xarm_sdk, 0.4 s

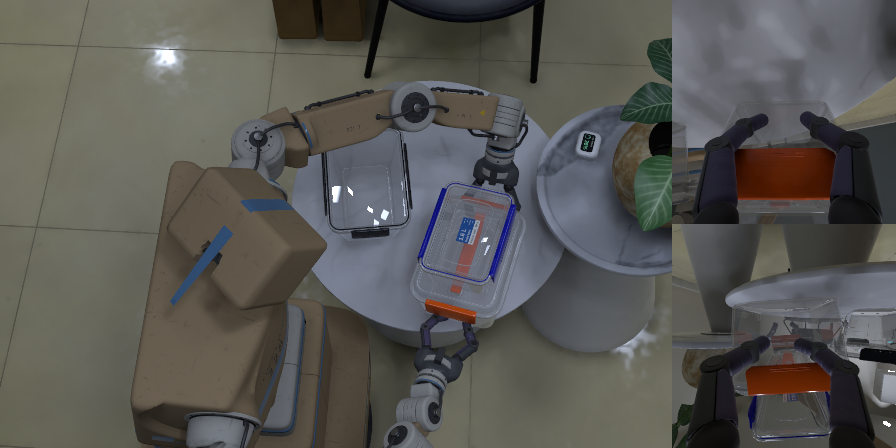R 434 115 72, 26 90 -34, -96 27 0, 27, tips 0 -25 145, 0 20 144. L 498 351 52, -8 -57 -82, 97 -25 8, 37, tips 0 27 146, 0 -26 146. Camera 368 -532 1945, -9 41 -91, 99 8 -6
right.set_servo_cartesian([434.0, 114.8, 72.3, 179.6, 70.0, -106.1])
right.set_gripper_position(185)
right.move_thumb(0.0, -24.6, 144.7)
right.move_index(0.0, 19.5, 144.0)
left.set_servo_cartesian([498.1, 350.8, 52.2, 174.1, 34.6, 72.2])
left.set_gripper_position(248)
left.move_thumb(0.0, 27.1, 145.5)
left.move_index(0.0, -26.2, 145.7)

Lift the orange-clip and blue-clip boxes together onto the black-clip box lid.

right.set_servo_cartesian([433.7, 119.8, 63.2, 179.3, 70.3, -106.1])
right.set_gripper_position(283)
right.move_thumb(0.0, -29.5, 145.8)
right.move_index(0.0, 29.2, 146.5)
left.set_servo_cartesian([498.1, 345.6, 42.0, 174.1, 35.2, 72.0])
left.set_gripper_position(286)
left.move_thumb(0.0, 29.5, 146.2)
left.move_index(0.0, -28.9, 146.5)
